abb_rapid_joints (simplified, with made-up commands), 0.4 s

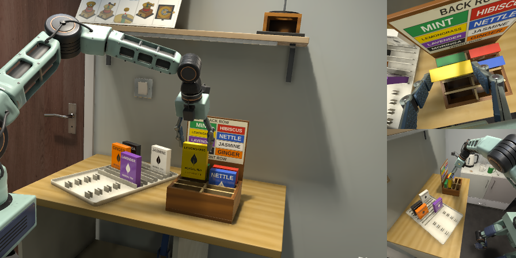R joints 12 49 -69 87 -107 -69 -79, 469 -467 217, 43 -12 -89, -25 -97 1, 86. Torso joints 374. Base. Camera -654 -468 503, 98 1 -21, 3 -100 8
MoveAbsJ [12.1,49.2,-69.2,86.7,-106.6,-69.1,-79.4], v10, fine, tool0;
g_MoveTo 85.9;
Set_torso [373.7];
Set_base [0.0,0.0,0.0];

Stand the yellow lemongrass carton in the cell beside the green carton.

MoveAbsJ [12.3,50.2,-67.2,89.5,-103.7,-66.1,-82.1], v80, fine, tool0;
g_MoveTo 83.3;
Set_base [-0.2,0.0,0.0];
